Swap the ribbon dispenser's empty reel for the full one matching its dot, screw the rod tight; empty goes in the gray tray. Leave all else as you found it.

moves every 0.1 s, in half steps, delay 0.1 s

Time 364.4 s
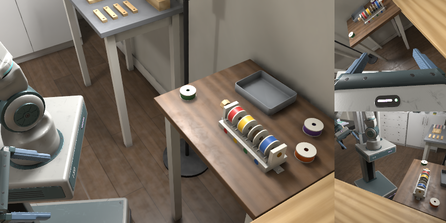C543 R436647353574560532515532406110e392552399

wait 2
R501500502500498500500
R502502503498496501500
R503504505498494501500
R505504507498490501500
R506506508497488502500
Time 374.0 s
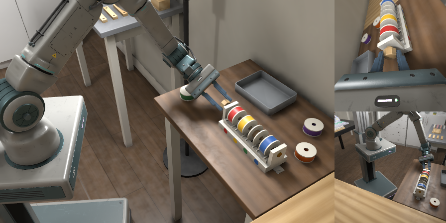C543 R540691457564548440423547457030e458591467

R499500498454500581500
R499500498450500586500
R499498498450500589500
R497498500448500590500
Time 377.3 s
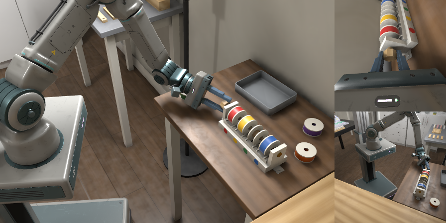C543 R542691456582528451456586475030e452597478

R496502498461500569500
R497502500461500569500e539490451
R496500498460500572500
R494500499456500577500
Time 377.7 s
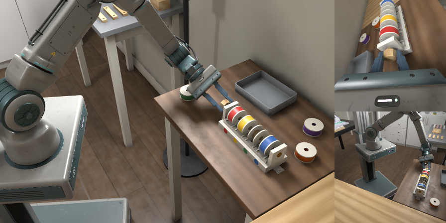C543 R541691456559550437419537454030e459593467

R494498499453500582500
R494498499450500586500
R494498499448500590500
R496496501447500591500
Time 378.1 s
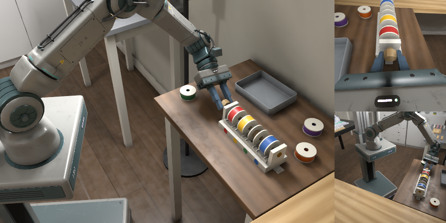C543 R540691456530553421415477452030e468602465

R494496502449500587500
R495496503458500573500
R495496503469500556500
R496496505483498531500
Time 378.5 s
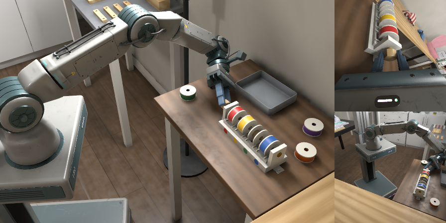C543 R539691455500529404454415475030e477630469

hold
hold
hold
R501500504520498466513
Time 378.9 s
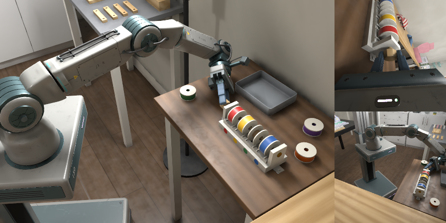C543 R539691455498524403462410479030e477632469

R502502503539498431500
R504500499552498410500
R506502498555498405500e458368475
R506500501555498405500
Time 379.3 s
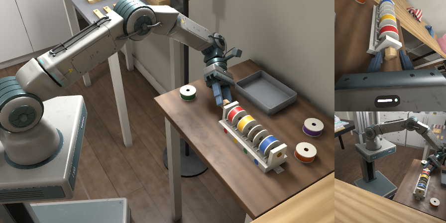C543 R539691456514543411430440461043e473614468

R506500501555498408500
R504500502552500414500e438436516
R504498502548500422500
R502498503543500426500
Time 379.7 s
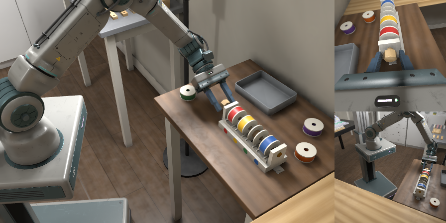C543 R540691456549553431414515451043e461594467

R502498503541500430500
R503498505541500430500
R502496503543500429500
R501496502543500426500
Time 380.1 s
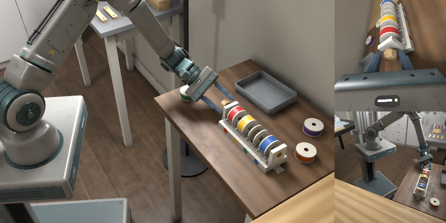C543 R541691456574539446438569464043e452594476

R504496502537500435460
R503498500521500463460
R500500500502500496460
R499500498486500525500
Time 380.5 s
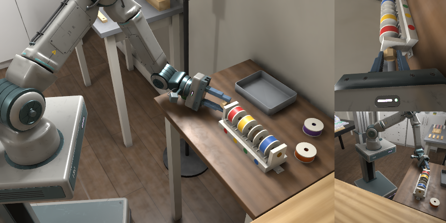C543 R542690456587516453473595485030e450603484

R499500498473502546500
R497502500466502560500
R496502498462500568500
R496502498461500569500e529470450
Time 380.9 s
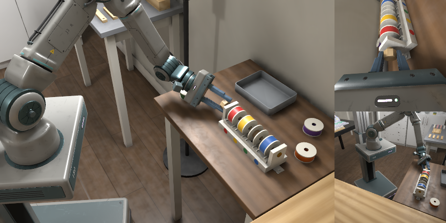C543 R541691456579533448447579470030e450596479

R497500500461500569500e544484445
R496500498460500572500
R494500499456500577500
R494498499454500581500
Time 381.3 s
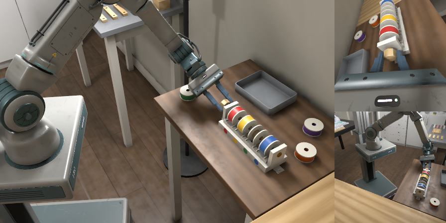C543 R541691456556552435417531453030e458593469

R494498499450500586500
R494496499448500590500
R496496501448500590500
R494496502449500587500
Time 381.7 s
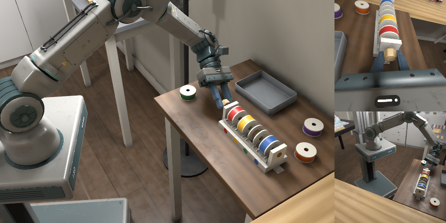C543 R539691456522550416420460455030e470607467

R495494503455500575500
R495496503467500557500
R496496505481500533500
hold
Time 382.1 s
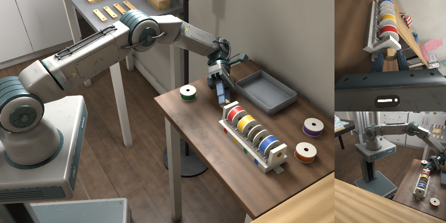C543 R539691455499525403459411477030e476632470

R497498507500500503500
hold
hold
R501500504519498465513
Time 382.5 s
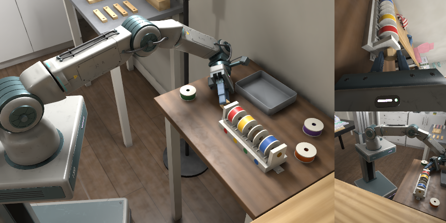C543 R539691455498524403462410479030e476633470

R504502502539498431500
R504500499552498410500
R506502501556498402500e456368479
R505498504558498401500
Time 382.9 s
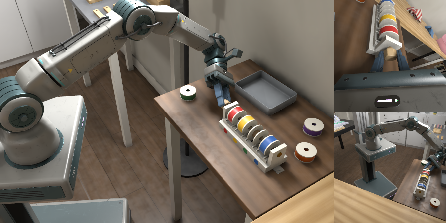C543 R539691456513543411431439461030e472615468

R504498502555500405500
R504498502551500416500e436438520
R503500500546500423500
R501498502543500426500
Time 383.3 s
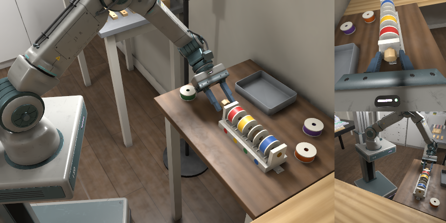C543 R540691456549553431414515451043e460595468

R501498502541500430500
R502496503541500430500
R502496503541500430500
R502496503542500427500
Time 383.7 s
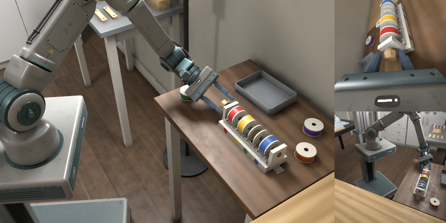C543 R541691456574539446437569464043e450594478

R502496503537500435460
R501498502522498462460
R502500499505500494462
R502500499487500524500
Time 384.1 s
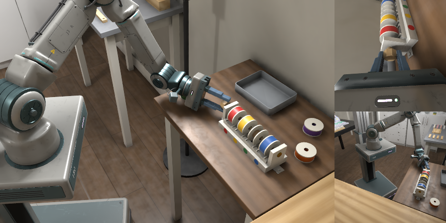C543 R541690457587517453473595485030e447603486

R499500498475500544500
R499500498467502557500
R499502498461502566500e521458453
R496502498461500569500e536466443
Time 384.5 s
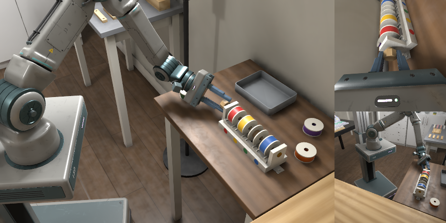C543 R541691457579532448448580471030e448597481

R496502498461500569500
R496500498460500572500
R496500498458500576500
R496500498454500581500
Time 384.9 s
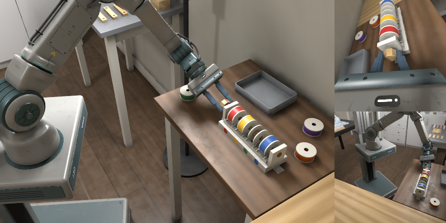C543 R540691456557551436418533453030e456593471

R494498499450500586500
R494498499447500588500
R494498499448500590500
R496496501448500590500
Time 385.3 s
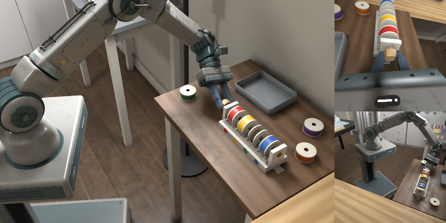C543 R539691456523550417419462455030e468606468

R494496502456500577500
R495496503466500560500
R495496503479500537500
hold
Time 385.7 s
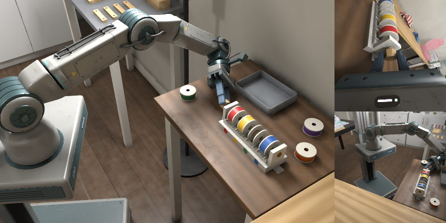C543 R539691456500527404456414475030e475630470

R496498505
hold
R496498505500498497513
R500500503515498472500
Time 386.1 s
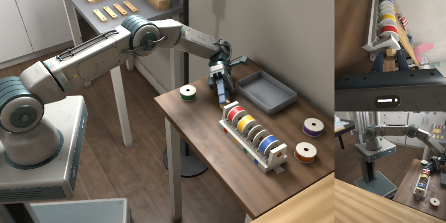C543 R539691456498524403462410479030e476633471

R504502499535498439500
R508500494548498415500e474372477
R506500498554498406500
R506500501557500404500
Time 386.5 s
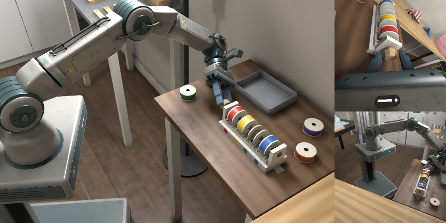C543 R539691456512542410432437462043e472616469

R504500499557500407500
R504500502551500413500e433434520
R502500503547500421500
R503498505543498426500
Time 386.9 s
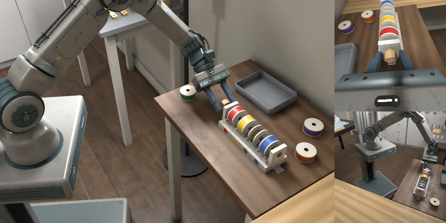C543 R540691456547553430414512451043e460595469

R502498503541498430500
R502498503541500432500
R502498503541500432500
R504496502541500430500
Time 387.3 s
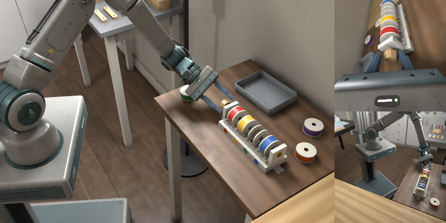C543 R541691456576538446440572466043e447596481

R501496502541500430460
R501498502527500452460
R501500502508500484468
R501498502492500516500
